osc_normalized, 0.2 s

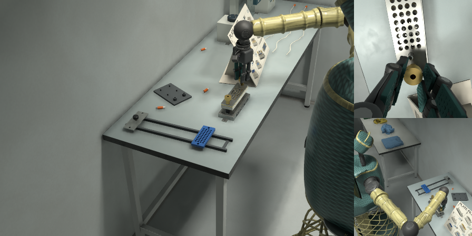R 616 -493 120, 0 0 -100, 91 -42 0, 27. Base. Camera 13 1145 1140, 41 -70 -58, -88 -47 -5

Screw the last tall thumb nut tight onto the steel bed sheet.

[0.003, 0.001, 0.000, 0.001, -0.001, 0.488, 0.25, 0.000, 0.000, 0.000]
